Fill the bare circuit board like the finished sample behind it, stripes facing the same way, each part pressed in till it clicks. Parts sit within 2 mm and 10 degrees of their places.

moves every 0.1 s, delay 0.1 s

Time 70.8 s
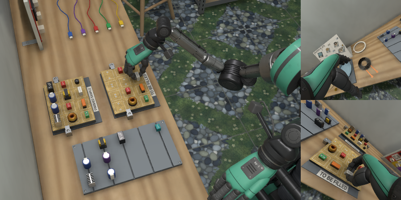C554 R491765471500600500405500468008t515536624i524559625m506559625r490543556l478541551e581763468 L551709334500600500587500549096t515512623i521394624m504394625r487393622l472396602e627683283

R500501500t500499500i500499500m500499500
R501500500i500501500m500501500
R501499500t500499500i500502500m500502500
R500496500t500499500i500503500m500503500
R499492500t500497500i500503500m500503500
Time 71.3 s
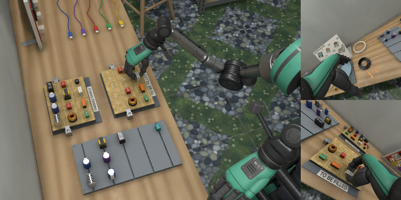C554 R491765471500600500405500468013t515534624i524561625m506561625r490543556l478541551e581763468 L551709334500600500587500549096t515512623i521394624m504394625r487393622l472396602e627683283

R498488499t500496500r500500501l500500501
R495487498t500496500m500502500r500498504l500500503
R491491497r500499503l500499503
R489498496r500498506l501498505e491496496
R493505497i500501500l501499503
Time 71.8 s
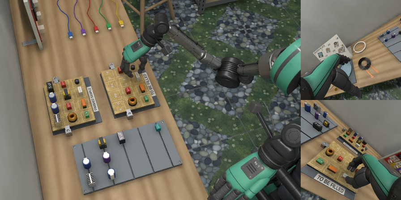C554 R489760470500600500405500468020t515529624i524564625m506564625r490541559l478541554e578761469 L551709334500600500587500549096t515512623i521394624m504394625r487393622l472396602e627683283

R498511499r500500504l500500503
R502517501r500500502l500500502
R503522501r500500502
R501523500r500500502l501500501
Rl501500501
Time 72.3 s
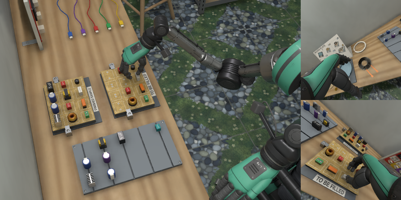C554 R488762470499600500405499468017t515533623i524565625m506564625r490540565l478540558e578761467 L553708333500600500587500549096t515512623i521394624m504394625r487393622l472396602e627683283

R497522500t500494502r500500501
Rt500493503
R498519500t500488503i500504500m500505500
R500505500500500500500t500480503i500510500m500510500
R501489498t500477502m500509500
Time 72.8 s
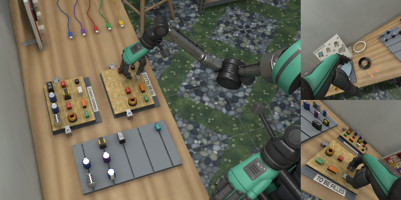C554 R488762470500600501405500468020t515533623i524567625m506567625r490540566l479540559e578761468 L552709333500600500587500549096t515512623i521394624m504394625r487393622l472396602e627683283

R500479487t501475502m500506500
R498473474500500502500t500497499
R496482458t500506499
R493493447
R490502442t500505500
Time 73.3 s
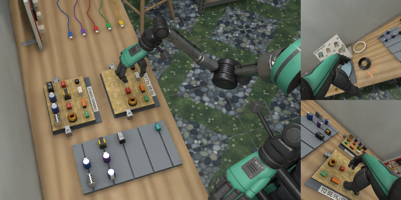C554 R487754457499600501405499468045t515515624i524575625m506575625r490540566l479540559e574759466 L552708334500600500587500549096t515512623i521394624m504394625r487393622l472396602e627683283

R490505442499501500500
R491505442
R492504442e489501473
R492505442e489500471
R492506443
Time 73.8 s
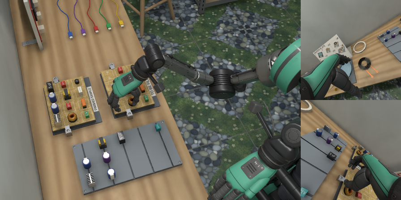C554 R482756427499600501405499469042t515519624i524575625m506575625r490540566l479540559e569760455 L551708334500600500587500549096t515512623i521394624m504394625r487393622l472396602e627683283

R493507451
R494506462499500500500
R496507476
R498507487
R500505495500500500500
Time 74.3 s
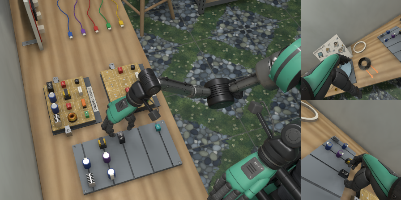C554 R478759406499600501405500469042t515519624i524575625m506575625r490540566l479540559e565759443 L551709334500600500587500549096t515512623i521394624m504394625r487393622l472396602e627683283

R500502499
hold
hold
R500508500t500502500i500498500m500497500
R500515500t500504500i500496500m500495500
R501515500t500504500i500496500
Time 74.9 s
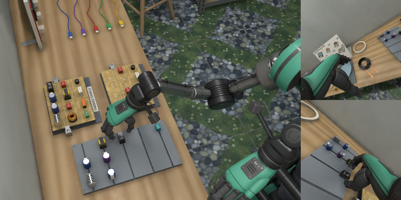C554 R478761405499600501405500469041t515519624i524574625m506575625r490540566l479540559e565760443 L551709334500600500587500549096t515512623i521394624m504394625r487393622l472396602e627683283

R500509501t500504500i500496500m500495500
R500504500t500504500i500496500m500495500
Rt500504500i500496500m500495500
Rt500504500i500496500m500495500
Rt500504500i500496500m500495500
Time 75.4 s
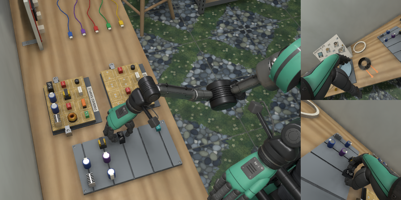C554 R478766405500600501405500469027t515525624i524568625m506566625r490540566l479540559e567762443 L551709334500600500587500549096t515512623i521394624m504394625r487393622l472396602e627683283

Rt500505500i500496500m500495500
Rt500505500i500496500m500495500
Rt499500500i500496500m500499500
Ri500495500m500500499
Rt500507498i499499499m500497498
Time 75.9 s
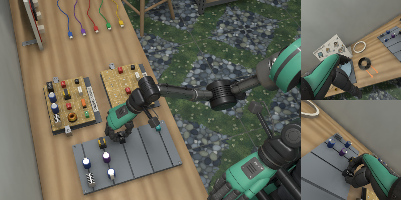C554 R478766405499600501405500469018t515529625i524562625m506561626r490540566l479540559e567762443 L551709334500600500587500549096t515512623i521394624m504394625r487393622l472396602e627683283

R500499501t501513497i499498499m500494498r500500497l500500498
R500493501t502517495i499496498m500492497
R500484502i499494498r500500497l501500497
R499473507r500500497
R497467516i499493498l501501498
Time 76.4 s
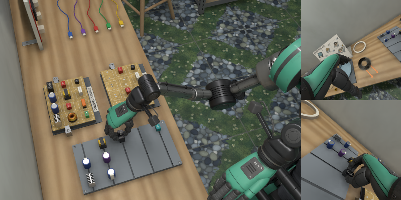C554 R478763406500600501405500469015t516531624i524562625m507561625r490540563l479540557e566761443 L551709334500600500587500549096t515512623i521394624m504394625r487393622l472396602e627683283

R493472533t501513496r500500497l500500498
R489484548
R487495555r500501497l500500498
R488502557
R488505557
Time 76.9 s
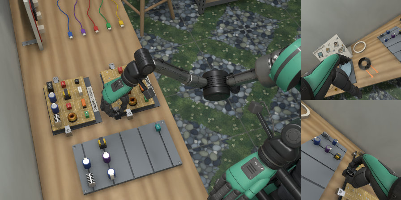C554 R474753424500600500405500469015t516531624i524562625m507561625r490540559l479540554e562755450 L551709334500600500587500549096t515512623i521394624m504394625r487393622l472396602e627683283

R488506557t501514496m499492497r500501498l500501498
R487506556
R487506556
R488506556i499494498r500501499l500501499
R489506553
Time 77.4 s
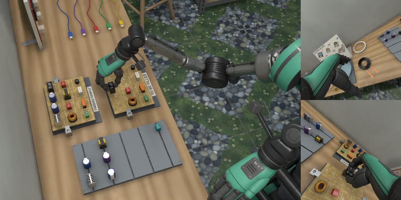C554 R468756454500600500405500469015t516531624i524562625m506561625r490542556l478541551e562750461 L551709334500600500587500549096t515512623i521394624m504394625r487393622l472396602e627683283

R490507545
R492507534
R496508520
R498507508
R500504502
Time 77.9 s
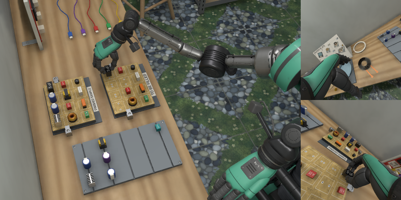C554 R463760474500600500405500469015t516531624i524562625m506561625r490543556l478542551e561744468 L551709334500600500587500549096t515512623i521394624m504394625r487393622l472396602e627683283

R500501500
hold
hold
R500501500500498500500
R500501500500495500500
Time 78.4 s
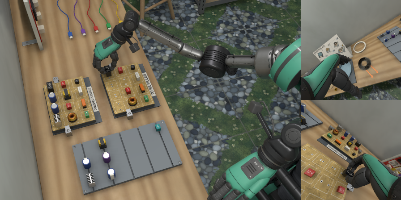C554 R463761475500600500405500469015t516531624i524562625m506561625r490543556l478542551e561744468 L551709334500600500587500549096t515512623i521394624m504394625r487393622l472396602e627683283

R500502500
R500502500500498500500
R501504500
R500504500
R500503500
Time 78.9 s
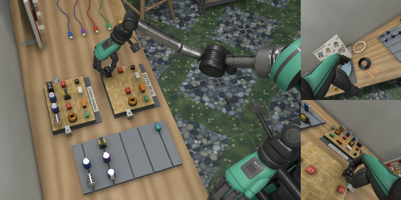C554 R463763475500600500407500464015t516531624i524562625m506561625r490543556l478542551e561744468 L551709334500600500587500549096t515512623i521394624m504394625r487393622l472396602e627683283

hold
hold
R501500500t500510497i499495498m500494497
R501501500t500503499i500498499m500498499
R500500500t500499500i500501500m500501500
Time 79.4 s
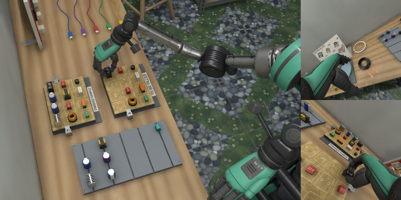C554 R463763475500600500407500464016t516531624i523562625m506561625r490543556l478542551e561744468 L551709334500600500587500549096t515512623i521394624m504394625r487393622l472396602e627683283

R500498500t500499500i500502500
R500495501t500499500i500502500m500502500
R500492500t500498500i500503500m500503500
R497489499t500496500i500504500m500506500r500499502l500499501
R494487497r500497503
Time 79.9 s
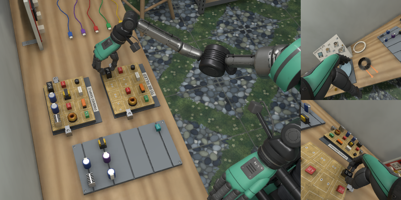C554 R463761475500600500407500464022t516528624i524565625m506564625r490543556l478542551e561743468 L551709334500600500587500549096t515512623i521394624m504394625r487393622l472396602e627683283

R490491496r500498506l500499504
R489498495r500499504l501497505
R493506497r500500503l501499506
R498512499r500500502
R501518501r500500502l500501503
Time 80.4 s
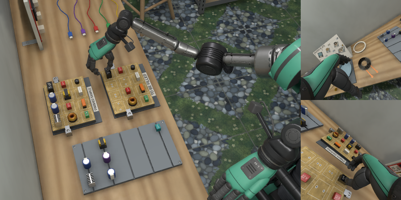C554 R459760473500600500407500464028t516525624i524568625m506569625r490540562l478539557e557739466 L551709334500600500587500549096t515512623i521394624m504394625r487393622l472396602e627683283

R502523500t499500500r500500502l500500502
R501525500r500500502
Rr500500502
Rt500496502
Rt499495503
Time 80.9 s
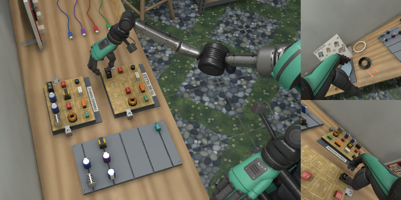C554 R460761474499600501407499465025t515529623i524568625m506569625r490540565l478539560e558740466 L553708333500600500587500549096t515512623i521394624m504394625r487393622l472396602e627683283

R498520499t499489503i500505501m500504500
R500506500500500500500t499483503i500509501m500509500
R501491498t500480502i500508500
R502483487500501501500t501479502m500504500
R503479473t501495500e499506489
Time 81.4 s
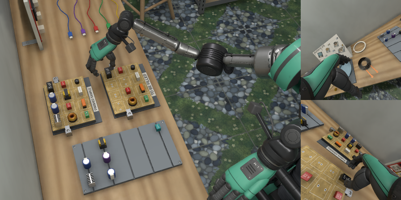C554 R460759473500600501406501465048t514513625i524576625m506577625r490540566l478539560e558740467 L551709334501600500587499549096t515512623i521394624m504394625r487393622l472396602e627683283

R504487457t500504499
R503495449t500507499
R502502445499501500500
R501504445
R502503445
